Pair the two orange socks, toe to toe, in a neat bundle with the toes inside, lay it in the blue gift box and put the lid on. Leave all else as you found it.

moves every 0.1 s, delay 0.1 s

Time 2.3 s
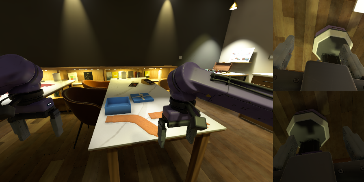C518 R534569317500600500599500517094e604541280 L419564318500600500599500517094e390539246 E491518

hold
E497510
E489534
E479569
E469602
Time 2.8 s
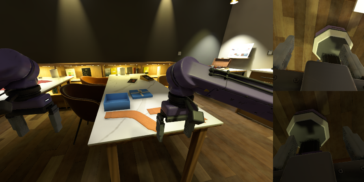C525 R531566318500600500598500520094e602538283 L416562316500600500598500520094e389536242 E489524

E462623
E461627
E465614
E474584
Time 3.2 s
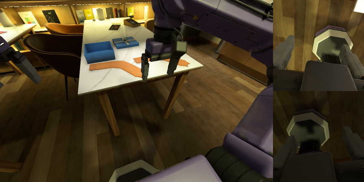C550 R519557325500600500595500532094e594529299 L406553308500600500595500532094e388527231 E481550

hold
hold
hold
hold
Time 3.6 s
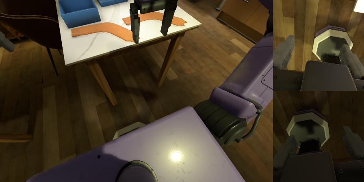C563 R512553329500600500592500538094e589525308 L401549305500600500592500538094e388523227 E477563

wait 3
R500499500 L500499500
R500496500e500496500 L500496500e500496500
R500490500e500490500 L500490500e500490500
R500484500e500484500 L500484500e500484500
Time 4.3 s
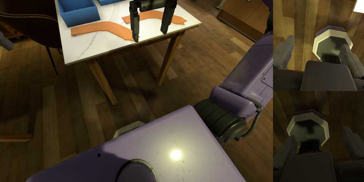C563 R512553329500600500592500539094e589525308 L401548305500600500592500538094e388523227 E477563

R500479500e500479500 L500479500e500479500
R500474500e500475499 L500474500e501475500
R500469500e499472498 L500469500e503472500
R500471499e499473498 L500471499e502473500
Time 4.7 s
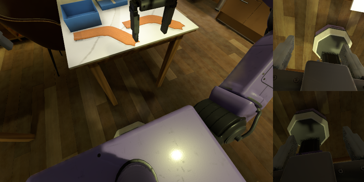C563 R512552329500600500592500539094e589526308 L401548305500600500592500538094e389524227 E477563

R500474500e500475499 L500474499e501475500
R500477500e500476500 L500477500e500476500
R500476500e500476500 L500476501e500476500
R500476500e500476501 L500476500e499476500
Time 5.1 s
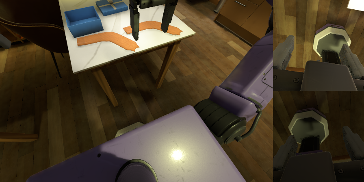C563 R512552329500600500592500538094e589524308 L401547305500600500592500538094e389522227 E477563

R500475500e500476501 L500475500e499476500
R500475500e500475500 L500475500e500475500
R500476500e500476500 L500476500e500476500
R500476500e500476499 L500476500e500476500
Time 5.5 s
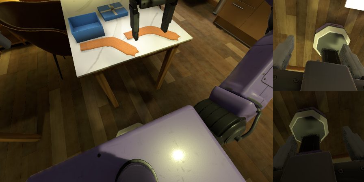C563 R512551329500600500592500538094e589526308 L401547305500600500592500538094e389524227 E477563

R500477500e500477500 L500477499e500477500
R500477500e500477500 L500477500e500477500
R500477500e500477500 L500477500e500477500
R500476500e500477500 L500476500e500476500
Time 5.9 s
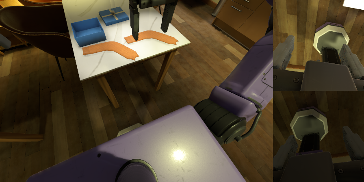C563 R512551329500600500592500538094e589524308 L401547305500600500592500538094e389522227 E477563

R500477500e500477500 L500477500e500476500
R500476499e500476500 L500476500e500476500
R500477499e501476500 L500476500e499476500
R500475500e501475500 L500475500e499475500
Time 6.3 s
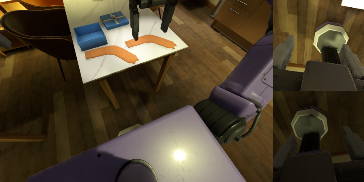C563 R512551329500600500592500538094e589524308 L401547305500600500592500538094e389522227 E477563

R500475500e501475500 L500476500e499475500
R500477500e501476501 L500477500e499476500
R500482500e502479502 L500482500e497479499
R500488500e502486502 L500487500e497485499
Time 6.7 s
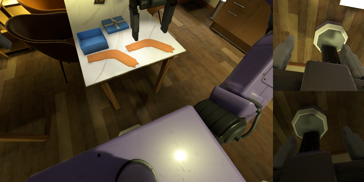C563 R512553329500600500592500539094e589525308 L401548305500600500592500538094e389523227 E477563

R500493500
hold
hold
hold
hold
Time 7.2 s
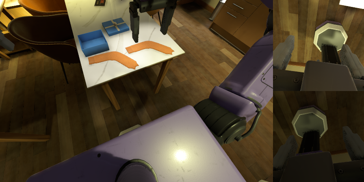C563 R512553329500600500592500539094e589525308 L401549305500600500592500538094e388523227 E477563

hold
B500500495
B500500484
R501500500 B500500470
B500500458
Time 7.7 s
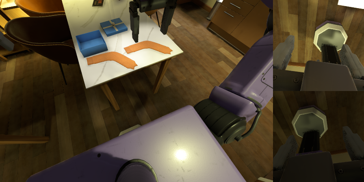C563 R512553329500600500592500539094e588525310 L401549305500600500592500538094e389523226 E477563

L502499501 B500500447
R502500500 L502499501 B500500437
B500500429
B500500424
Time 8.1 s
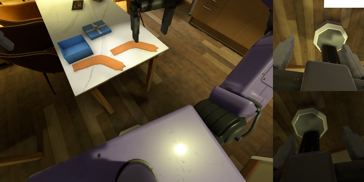C563 R513553329500600500592500539094e587525311 L401549305500600500592500538094e388523224 E477563

L501500500 B500500421
L501500500 B500500419
B500500420
B500500422
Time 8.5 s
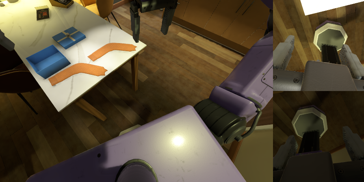C563 R513553329500600500592500539094e589526308 L401549305500600500592500538094e388523227 E477563

B500500427
B500500434
B500500444
L499500499 B500500454
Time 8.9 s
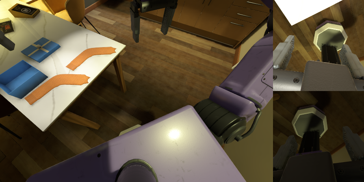C563 R513553329500600500592500539094e587526310 L401549305500600500592500538094e388523225 E477563

B500500465
B500500478
R499500500 L499500499
R498500500 L498500498 B507500504
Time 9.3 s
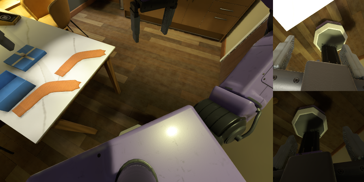C563 R513553329500600500592500539094e589526309 L401549305500600500592500538094e388523227 E477563

B518500516
B531501527
B542501538
R497501504 B553502546
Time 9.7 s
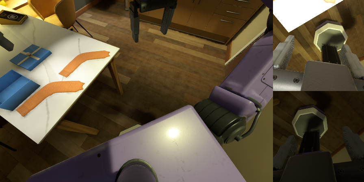C563 R512553329500600500592500539094e589526309 L400548305500600500592500538094e388523227 E477563

L498501501 B561503552
B565503557
B567504557
B566504557
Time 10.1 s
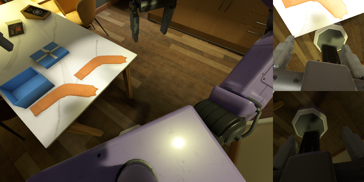C563 R512553329500600500592500539094e592525304 L400549304500600500592500538094e389523226 E477563

B563503554
B556503547
B548502540
B537501531
